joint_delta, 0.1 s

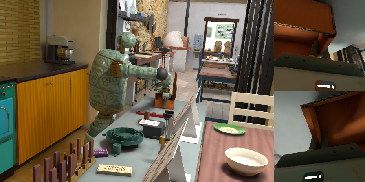R joints 104 13 -109 94 -116 85 -120, 483 -23 801, 1 -2 -100, 6 100 -2, 9. L joints 62 50 -65 125 72 -105 96, 505 206 818, 47 0 -88, 7 100 4, 12. Torso joints 231. Base. Camera 227 -2148 1372, 1 98 -21, 100 0 7

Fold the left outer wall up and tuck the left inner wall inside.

R505489496495498509504497 L498489482497489474509498 B500500500
